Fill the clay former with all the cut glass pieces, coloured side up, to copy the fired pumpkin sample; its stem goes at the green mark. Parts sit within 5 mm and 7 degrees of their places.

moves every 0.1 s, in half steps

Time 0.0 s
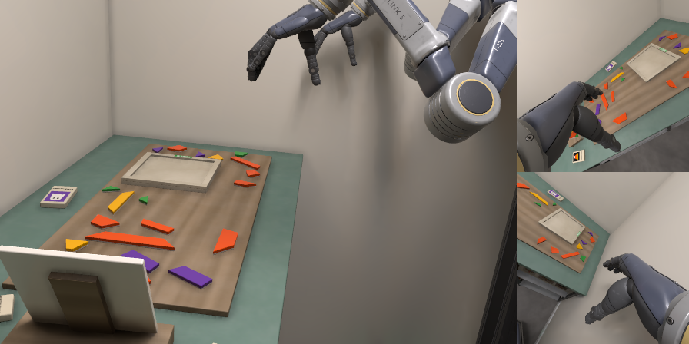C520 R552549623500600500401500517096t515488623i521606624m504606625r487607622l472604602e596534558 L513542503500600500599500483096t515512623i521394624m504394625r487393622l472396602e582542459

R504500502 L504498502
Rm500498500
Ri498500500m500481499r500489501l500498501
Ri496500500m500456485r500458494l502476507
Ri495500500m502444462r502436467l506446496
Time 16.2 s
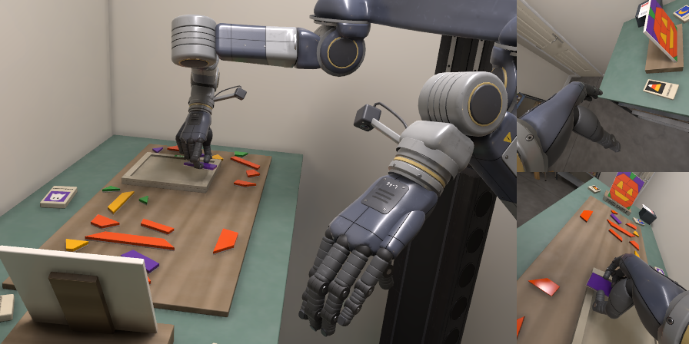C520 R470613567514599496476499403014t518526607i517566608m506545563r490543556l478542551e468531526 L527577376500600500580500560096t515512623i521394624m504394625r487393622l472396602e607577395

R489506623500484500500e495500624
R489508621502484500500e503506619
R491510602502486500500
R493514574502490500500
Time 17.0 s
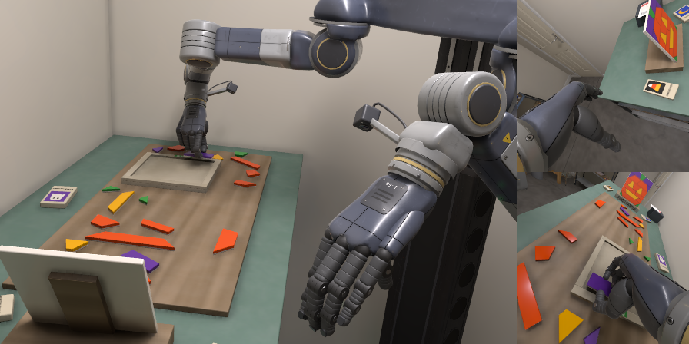C520 R467616594514599498488500401014t518526607i517566608m506545563r490543556l478542551e469536556 L527577376500600500580500560096t515512623i521394624m504394625r487393622l472396602e606578395

hold
hold
Rt499506497
hold
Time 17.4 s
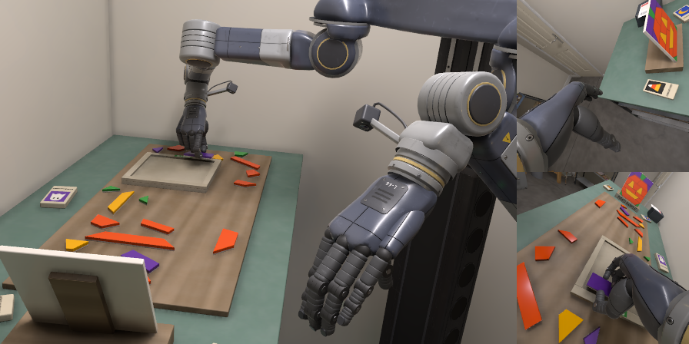C520 R467616594514599498488500401014t517526607i517566608m506545563r490543556l478542551e469536555 L527577376500600500580500560096t515512623i521394624m504394625r487393622l472396602e606578395

hold
hold
hold
R504498498
hold
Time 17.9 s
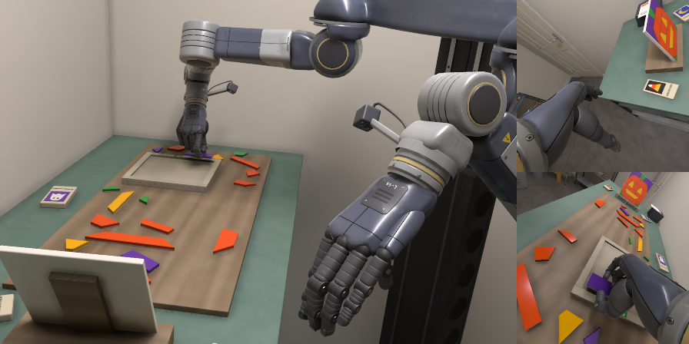C520 R467616594514599498488500401014t517526607i517566608m506545563r490543556l478542551e468536555 L527577376500600500580500560096t515512623i521394624m504394625r487393622l472396602e606578395

hold
R504504500502498498500
R504508500504498496500
R504508498
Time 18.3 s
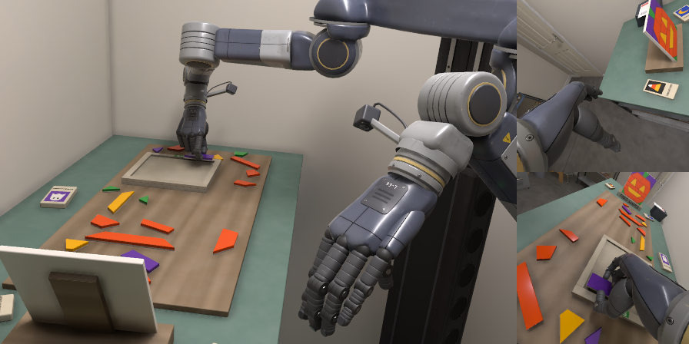C520 R467617594516599500489502401014t517526607i517566608m506545563r490543556l478542551e468536554 L527577376500600500580500560096t515512623i521394624m504394625r487393622l472396602e606578395

R502504498
R502510500
R504514500
R504510500
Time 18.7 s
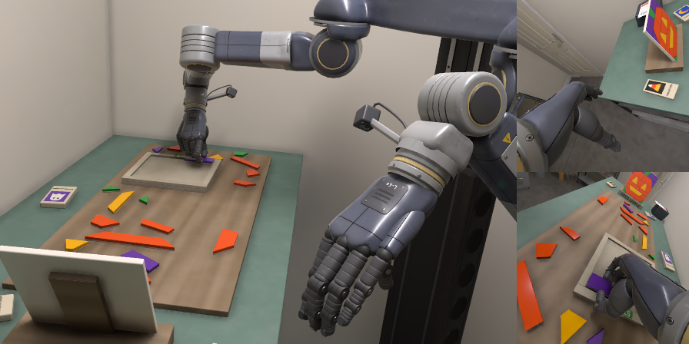C520 R468620594516599500488502401014t517526607i517566608m506545563r490543556l478542551e468538555 L527577376500600500580500560096t515512623i521394624m504394625r487393622l472396602e606578395

R504504502
hold
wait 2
Rt500503499i501497499
R502494500t499500500i500499500
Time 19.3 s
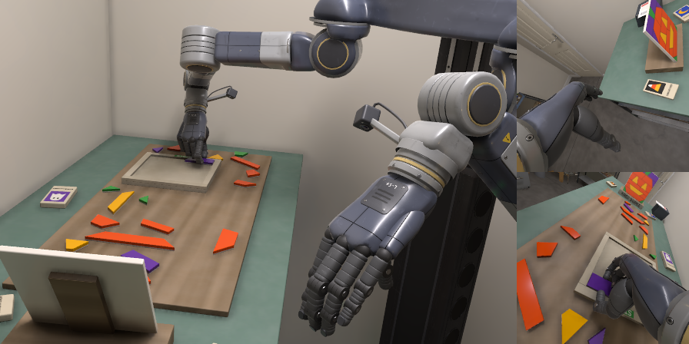C520 R468620595516599500489502401014t517526607i517566608m506545563r490543556l478542551e469539555 L527577376500600500580500560096t515512623i521394624m504394625r487393622l472396602e606578395

R502486500t500498500i500502500
R500478502502504500500t500497500i500503500
R489476511502520502500t500497500i499505500m500500501r500499501l500500501e501476510
R478478524500536504500m500499505r500498504l500499504e507472531
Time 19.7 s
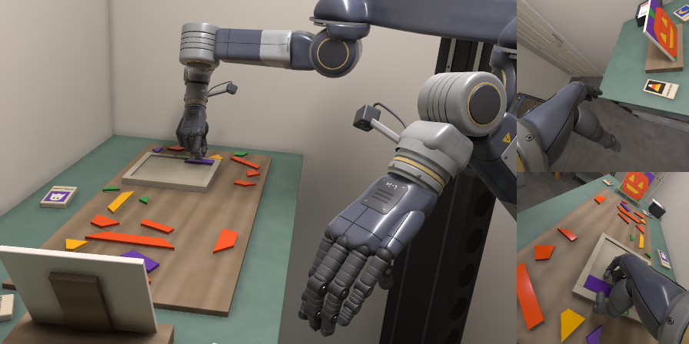C520 R466617595515599500482503402018t517524607i517569608m506545563r490543556l478542551e468536555 L527577376500600500580500560096t515512623i521394624m504394625r487393622l472396602e606578395

R469484535500548504500i499501499m500500506r500499503l500499503
R462490539501556506500i500500499m500500506r500498506l501498505
R460494539501558506500m500500506r500499504l500500503 L502500500
R461494537503558506500m500499505r500500504l500500503e508480523
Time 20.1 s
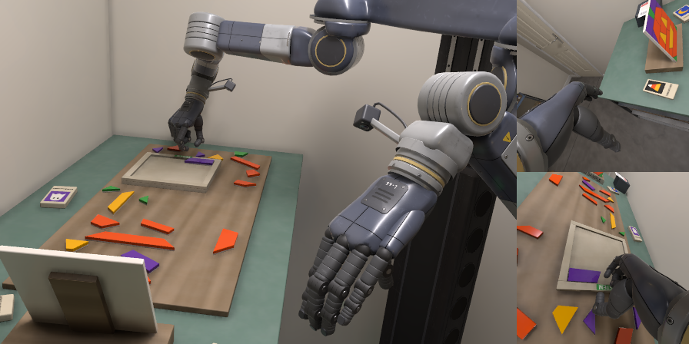C520 R458614603511599495445502416019t517523607i517570608m506544571r490541562l478540556e471532563 L527577376500600500580500560096t515512623i521394624m504394625r487393622l472396602e607577395

R461496537503560506500r500500503l500500502
R462496537503560506500
R462498539506558505500r500500502
R462500539506558505500r500500502l501500501e497490492
